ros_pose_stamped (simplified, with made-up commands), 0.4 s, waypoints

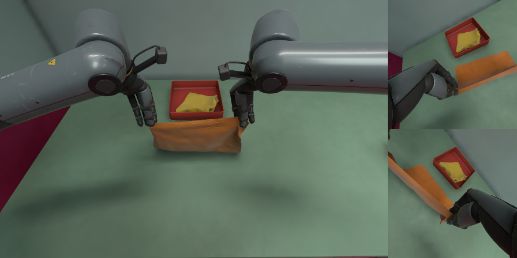R 463 -128 187, -37 -12 -92, 91 13 -38, 0, tips 16 40 124, 24 51 125, 6 49 126, -13 48 121. L 461 113 194, -35 -20 -92, -91 -17 38, 0, tips 17 -40 125, 24 -53 125, 6 -48 126, -13 -48 121. Base. Head 0 49. Camera 129 0 535, 66 0 -75, 0 -100 0
right_pose: {position: {x: 0.4629, y: -0.1280, z: 0.1865}, orientation: {x: -0.637, y: -0.745, z: 0.168, w: 0.103}}
right_gripper: {position: 0.0000}
right_thumb: {thumb_x: 0.0162, thumb_y: 0.0402, thumb_z: 0.1243}
right_index: {index_x: 0.0238, index_y: 0.0515, index_z: 0.1252}
right_middle: {middle_x: 0.0056, middle_y: 0.0491, middle_z: 0.1257}
right_ring: {ring_x: -0.0126, ring_y: 0.0477, ring_z: 0.1212}
left_pose: {position: {x: 0.4615, y: 0.1128, z: 0.1945}, orientation: {x: 0.761, y: -0.617, z: -0.074, w: 0.189}}
left_gripper: {position: 0.0000}
left_thumb: {thumb_x: 0.0167, thumb_y: -0.0395, thumb_z: 0.1246}
left_index: {index_x: 0.0240, index_y: -0.0529, index_z: 0.1249}
left_middle: {middle_x: 0.0056, middle_y: -0.0483, middle_z: 0.1255}
left_ring: {ring_x: -0.0126, ring_y: -0.0476, ring_z: 0.1211}
base: {forward: 0.0000, left: 0.0000, turn_left: 0.000}
head: {pan: -0.001, tilt: 0.849}

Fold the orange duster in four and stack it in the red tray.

right_pose: {position: {x: 0.4396, y: -0.1287, z: 0.1604}, orientation: {x: -0.637, y: -0.745, z: 0.168, w: 0.104}}
right_thumb: {thumb_x: 0.0192, thumb_y: 0.0617, thumb_z: 0.1156}
right_index: {index_x: 0.0228, index_y: 0.0366, index_z: 0.1190}
right_middle: {middle_x: 0.0056, middle_y: 0.0414, middle_z: 0.1214}
right_ring: {ring_x: -0.0132, ring_y: 0.0481, ring_z: 0.1212}
left_pose: {position: {x: 0.4389, y: 0.1131, z: 0.1673}, orientation: {x: 0.761, y: -0.617, z: -0.075, w: 0.189}}
left_thumb: {thumb_x: 0.0194, thumb_y: -0.0615, thumb_z: 0.1160}
left_index: {index_x: 0.0229, index_y: -0.0413, index_z: 0.1208}
left_middle: {middle_x: 0.0056, middle_y: -0.0416, middle_z: 0.1219}
left_ring: {ring_x: -0.0130, ring_y: -0.0479, ring_z: 0.1210}
base: {forward: 0.0002, left: 0.0000, turn_left: 0.000}
